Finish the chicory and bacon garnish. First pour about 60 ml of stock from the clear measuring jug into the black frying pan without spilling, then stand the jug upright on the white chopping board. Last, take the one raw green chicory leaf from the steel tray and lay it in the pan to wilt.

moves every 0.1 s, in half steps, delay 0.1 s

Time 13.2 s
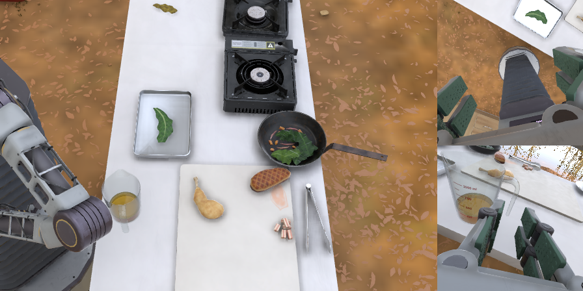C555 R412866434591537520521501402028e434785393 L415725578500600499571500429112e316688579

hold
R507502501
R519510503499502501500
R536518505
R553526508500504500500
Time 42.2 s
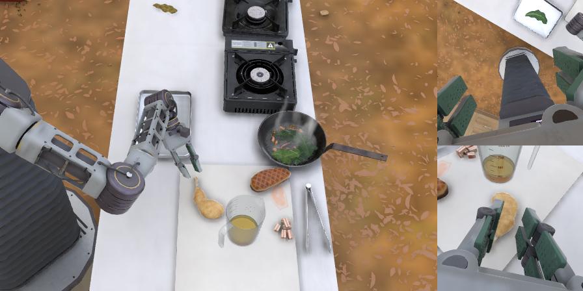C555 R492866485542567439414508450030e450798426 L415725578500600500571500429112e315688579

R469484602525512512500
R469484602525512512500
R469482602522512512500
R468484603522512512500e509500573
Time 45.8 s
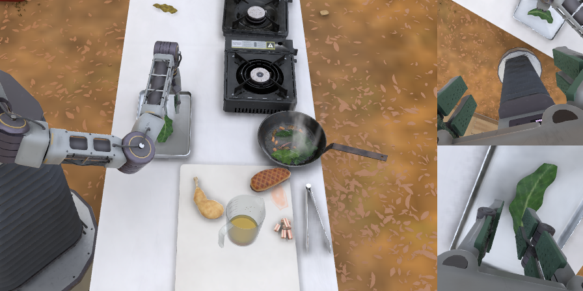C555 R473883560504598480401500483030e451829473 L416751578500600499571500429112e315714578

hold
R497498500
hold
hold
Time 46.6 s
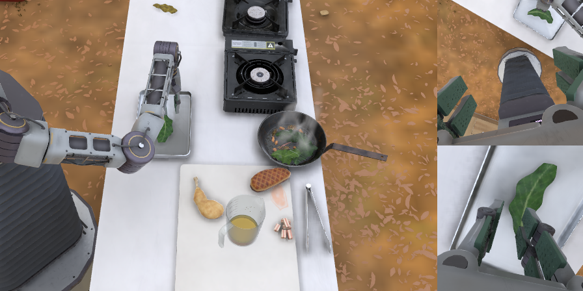C555 R472883560504598480401500483030e451829473 L415752578500600499571500429112e316714578

hold
hold
hold
hold
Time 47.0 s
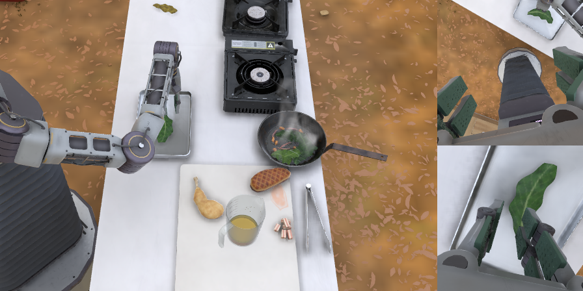C555 R472883560504598480401500483030e451829473 L416752578500600499571500429112e316714578

hold
hold
hold
hold
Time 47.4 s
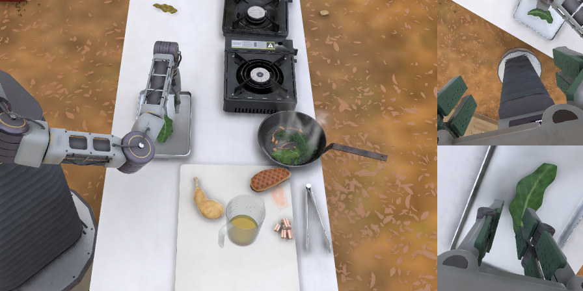C555 R472883560504598480401500483030e451829473 L415752578500600499571500429112e316714578

hold
hold
hold
hold
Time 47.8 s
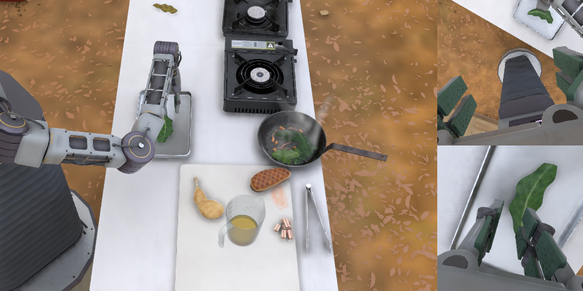C555 R472883560504598480401500483030e451829473 L415752578500600499571500429112e316714578

hold
hold
hold
hold
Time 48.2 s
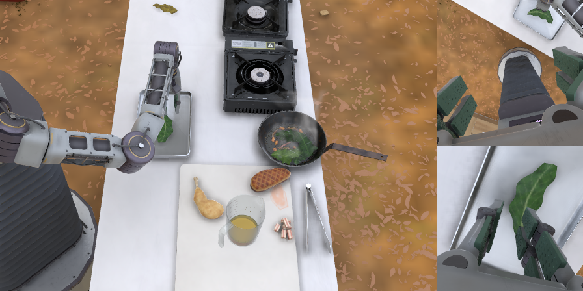C555 R472883560504598480401500483030e451829473 L415752578500600499571500429112e316714578

hold
hold
hold
R494500492504502501540
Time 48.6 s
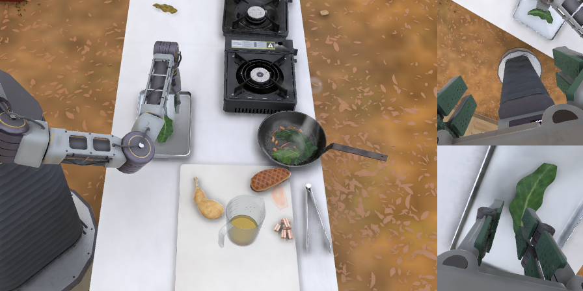C555 R472883560504598480401500483030e451829473 L415752578500600499571500429112e316714578

R488504481510502501540
R479516464519500503540
R473526456527500506536
R477542460523500505500
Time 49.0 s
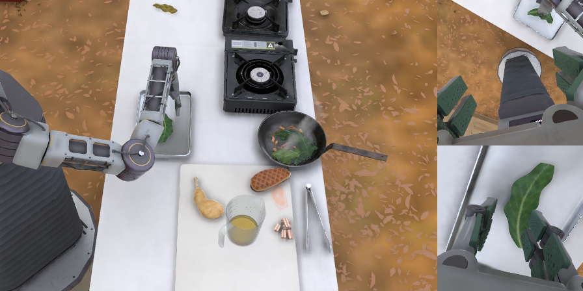C555 R470885556502599487401500484058e451832464 L415752578500600499571499429112e316714578

R485550475514500502500
R492544490507500501500
R496526499
R497510500
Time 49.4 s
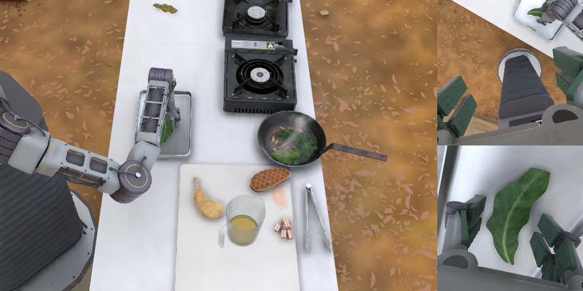C555 R467895550500600500401500484076e450836451 L415752578500600500571500429112e316714579

hold
hold
hold
hold
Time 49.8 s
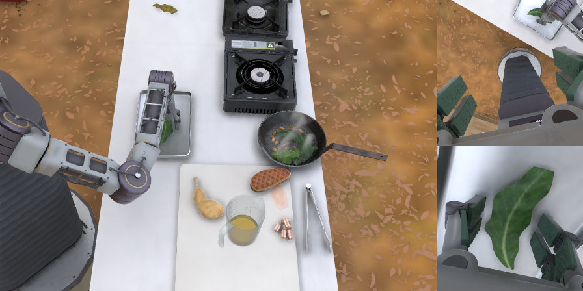C555 R467896550500600500401500484076e449836451 L416752578500600499571499429112e316714579

hold
R499498501
R499498501
hold
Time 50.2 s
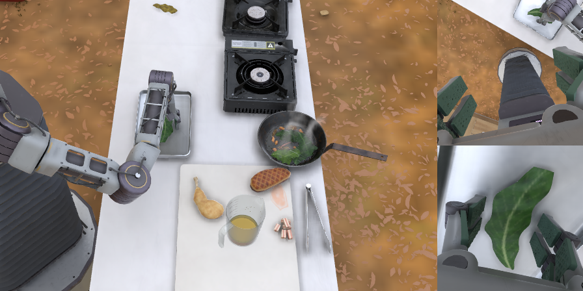C555 R467896550500600500401500484076e449836451 L416752578500600499571500429112e316714578

hold
R497496500500500500460
R497496500500500500460
R497496500500500500460
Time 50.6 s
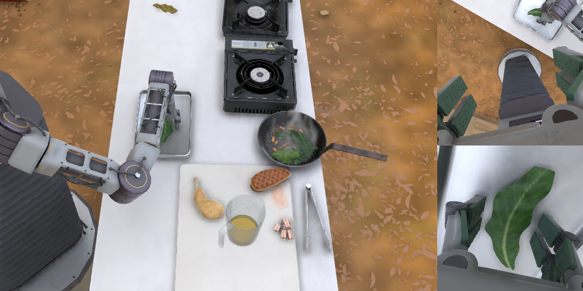C555 R467897550500600500401500484076e449836452 L415752578500600499571500429112e316714578

R499498499500500500460
R499502499500500500490
R499504499500500500490
R499504499500500500490
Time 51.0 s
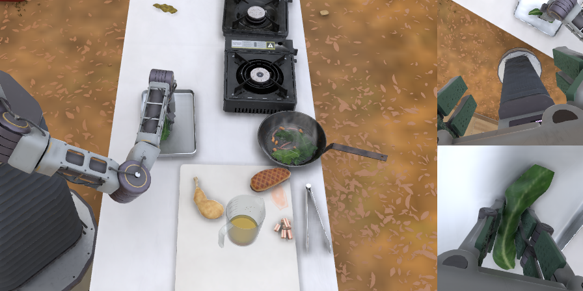C555 R467896550500600500401499484027e449836452 L415752578500600499571499429112e316714578

R496504499501500499490
R496504499501500499490
R496504499500500500490
R496504499500500500490
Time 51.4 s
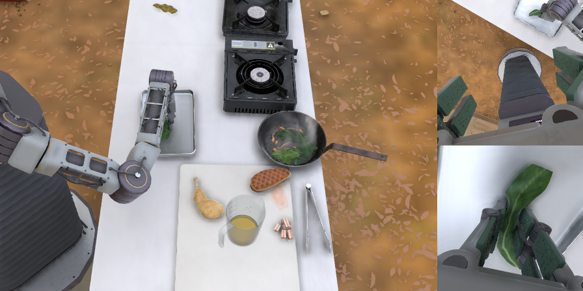C555 R467896550500600500401500484021e449836451 L416752578500600499571500429112e316714579

R497502500500500500497
hold
R499502499500500500497
hold
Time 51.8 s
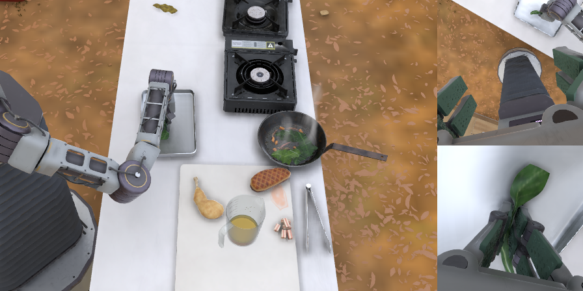C555 R467896550500600500401499484008e449836452 L415752578500600499571500429112e316714578

hold
hold
R499500499
R499498499
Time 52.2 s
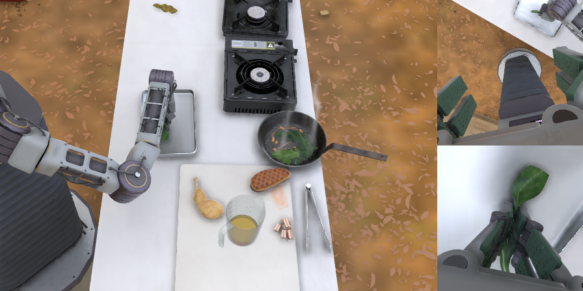C555 R467896550499600500401499484006e449836452 L415752578500600499571500429112e316714578

R500492500
R501484499
R503464500
R504448498
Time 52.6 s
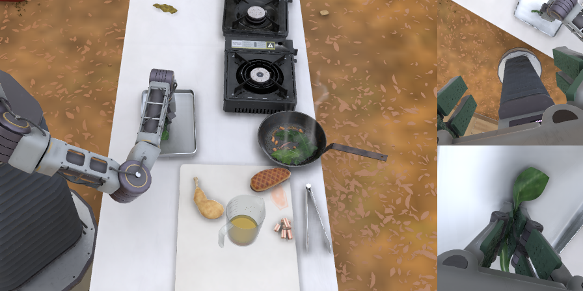C555 R467895550500600500401499484006e449836452 L416752578500600499571500429112e316714578

R507438498
R507438498
R506448500
R501466499
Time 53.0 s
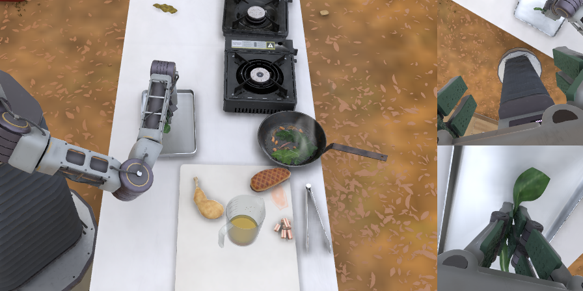C555 R469883550500600500401500484006e451832451 L415752578500600499571500429112e315714579

R501480499
hold
hold
hold
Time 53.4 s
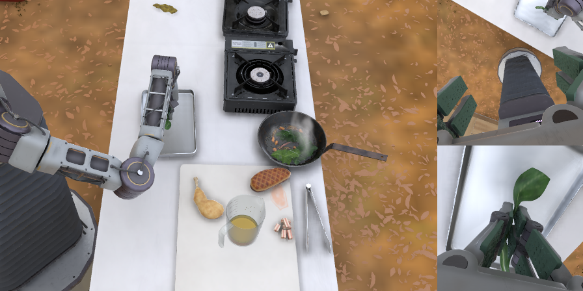C555 R470879550500600500401500484006e452831452 L416752578500600499571500429112e316714579

hold
hold
hold
hold
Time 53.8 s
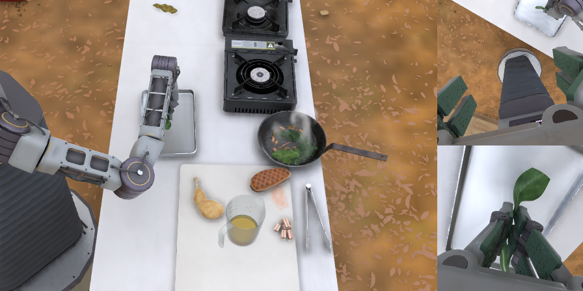C555 R470879550500600500401500484006e452831452 L415752578500600499571500429112e316714579

hold
hold
hold
hold
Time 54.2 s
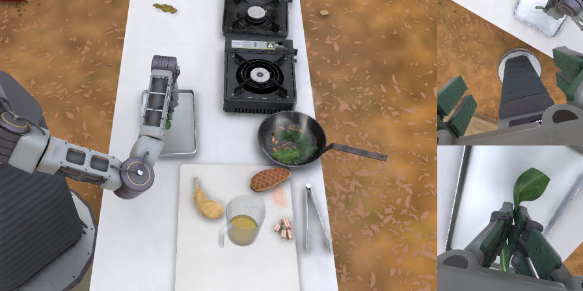C555 R470879550500600500401499484006e452831452 L415752578500600499571500429112e316714579

hold
hold
hold
hold
